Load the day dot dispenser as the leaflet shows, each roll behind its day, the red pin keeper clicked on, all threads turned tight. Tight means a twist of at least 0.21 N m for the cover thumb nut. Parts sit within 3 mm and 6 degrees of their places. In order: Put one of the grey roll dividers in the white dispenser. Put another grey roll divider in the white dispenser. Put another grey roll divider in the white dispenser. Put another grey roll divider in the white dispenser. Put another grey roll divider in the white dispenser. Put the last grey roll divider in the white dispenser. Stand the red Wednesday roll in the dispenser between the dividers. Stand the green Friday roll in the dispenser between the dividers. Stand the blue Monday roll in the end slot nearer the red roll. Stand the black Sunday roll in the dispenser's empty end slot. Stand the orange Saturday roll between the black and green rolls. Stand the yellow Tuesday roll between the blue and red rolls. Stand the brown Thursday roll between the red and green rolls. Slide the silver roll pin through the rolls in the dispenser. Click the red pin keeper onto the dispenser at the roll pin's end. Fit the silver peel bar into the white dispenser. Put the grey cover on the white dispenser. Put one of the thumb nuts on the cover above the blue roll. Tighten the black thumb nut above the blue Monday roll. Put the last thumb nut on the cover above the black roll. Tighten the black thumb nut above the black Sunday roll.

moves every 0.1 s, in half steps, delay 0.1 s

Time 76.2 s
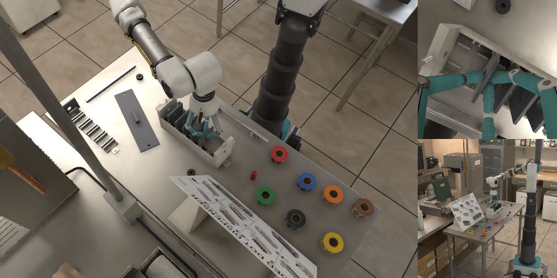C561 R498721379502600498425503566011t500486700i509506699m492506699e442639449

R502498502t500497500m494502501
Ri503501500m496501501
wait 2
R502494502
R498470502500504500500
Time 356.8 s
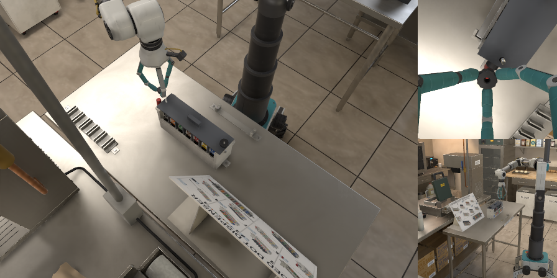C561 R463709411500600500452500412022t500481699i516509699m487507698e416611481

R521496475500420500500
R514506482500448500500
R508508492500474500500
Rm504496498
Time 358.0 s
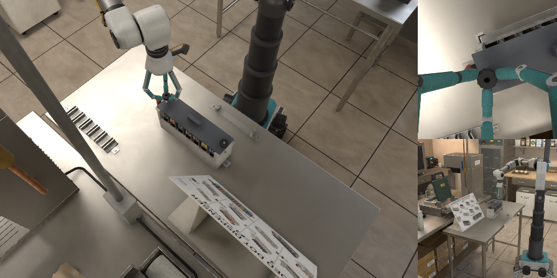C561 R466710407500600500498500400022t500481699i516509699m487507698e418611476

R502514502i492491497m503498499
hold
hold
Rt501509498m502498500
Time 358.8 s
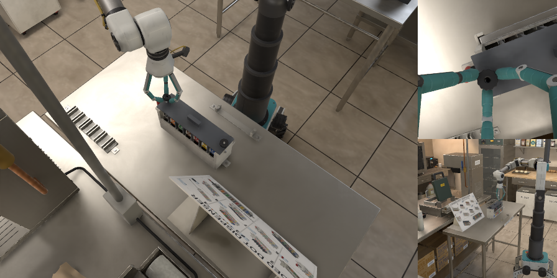C561 R466712407500600500498500400022t500482699i516509699m487507698e418612476

R502510502500542500500
R502506502500584500500
R502502502500614500500
R502500502500626500500
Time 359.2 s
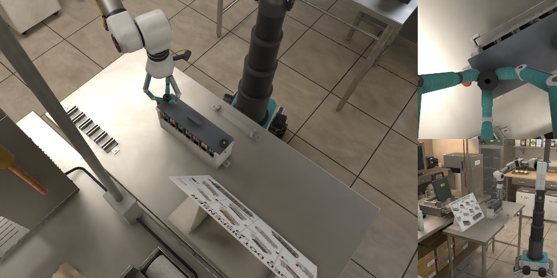C561 R466713407500600500468500405021t500482698i517508699m488507698e418614476

R502500502500628502500t501507498i489491496m502499500e499506504
R500498500500630502500i488494496m503498500
R500498502500630502500
R500496502498630500500
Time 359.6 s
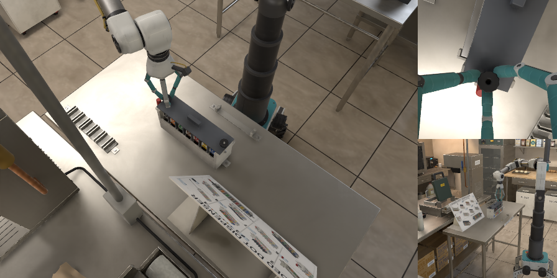C561 R466714407500600500411500454020t500484698i517506699m488506699e418615476

R498498502498630500500t501505499i488496497m503498499e498508511
R501498504498628500500
R501498504500628500500
R501498504500628500500i488495496
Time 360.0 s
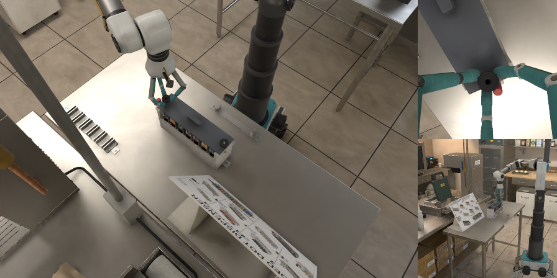C561 R466714406500600499404500529020t500483698i517506699m488506699e418617478

R501498504502630500500e499504504
R503498505500630500500
R503498505500630500500t501506498i487496496m503499499
R505498505500630500500
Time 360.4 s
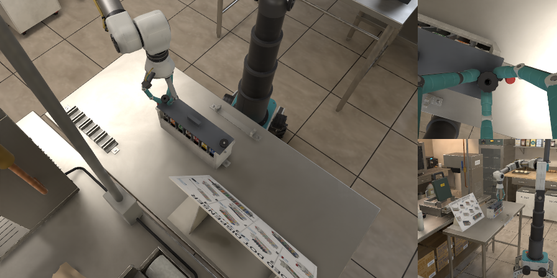C561 R466714406500600499452501588020t500483699i517506699m488506699e418618478

R505498505500628500500
R505498505502628500500
R505496505502628500500
R507496503500630500500e501508504
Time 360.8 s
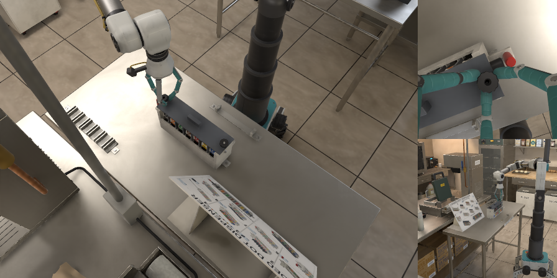C561 R465714407500600500527500596019t500483698i516507699m488505699e418620479

R507496503500630500500
R508496500500628500500m504500498
R506498501500628500500
R506498501500628500500e499508506
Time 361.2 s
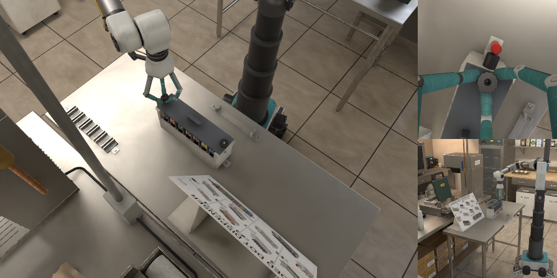C561 R465714407500600500587500549019t500483698i515507699m488506698e418622479

R506496499500630500500
R506496499498630500500
R505496497498630500500
R505496497498622500500t501506499m502500500
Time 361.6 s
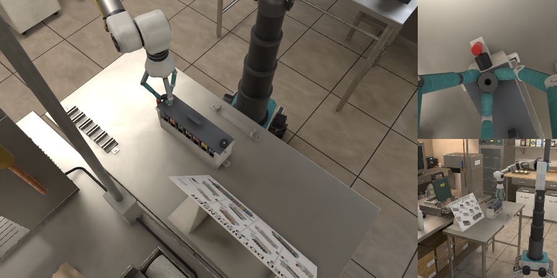C561 R466714407500600500597500474018t500483698i515507699m489506698e419624480

R503496497500586500500
hold
hold
R503496497498504500500
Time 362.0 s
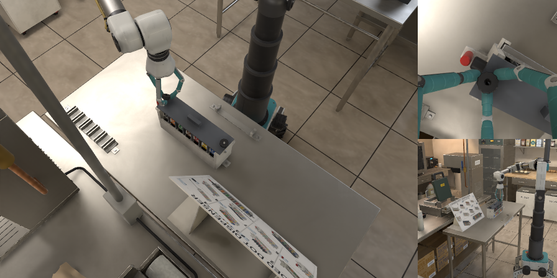C561 R466714407500600501575501433018t500484699i515507699m489506698e419625480

hold
hold
Rt500504498i492495497
Rt500501500i497498499m501500500
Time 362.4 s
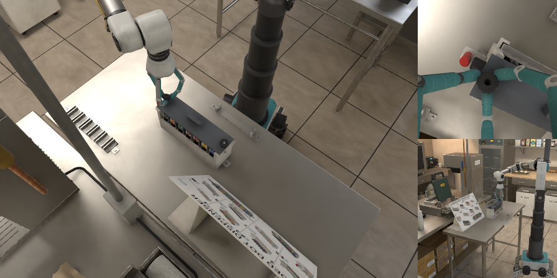C561 R466714407500600500574500433018t500483699i514508699m489506698e419625480

R501498496t500499500i501500500m499500500
Rt500499500i501501500m499501500
Rt500499500i501501500m498501500
Rt500498500i501502500m497502500
